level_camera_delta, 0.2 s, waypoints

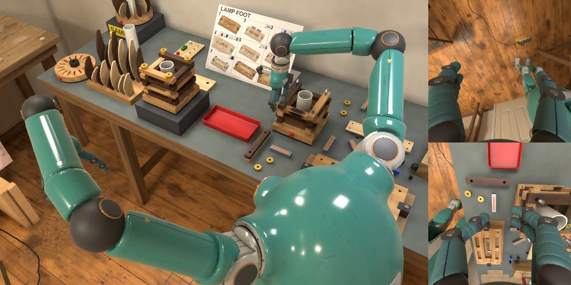R 174 893 1026, 0 100 -1, 48 0 88, 36, tips 0 -27 145, 12 26 147, -12 26 147. L -391 754 601, 0 100 1, 84 -1 54, 126, tips 0 75 145, 12 -74 147, -12 -74 147. Base. Camera 1112, -4 73 69, 100 5 0

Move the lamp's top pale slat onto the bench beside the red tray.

R547500525500548499501t500500500i500500500m500500500 L500500500 B500500500
